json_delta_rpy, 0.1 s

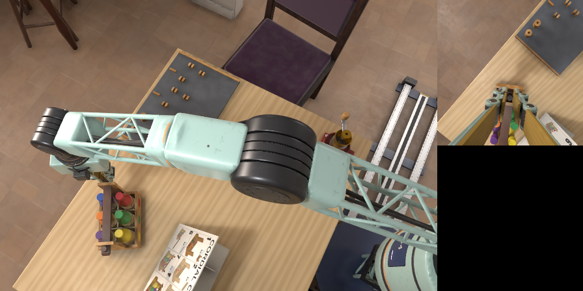R 1024 293 217, 0 1 -100, -82 -57 0, 14. Base. Camera 585 357 1276, 17 -28 -94, -86 -51 0

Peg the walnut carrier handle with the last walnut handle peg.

{"arm": {"grip": 0.14}}
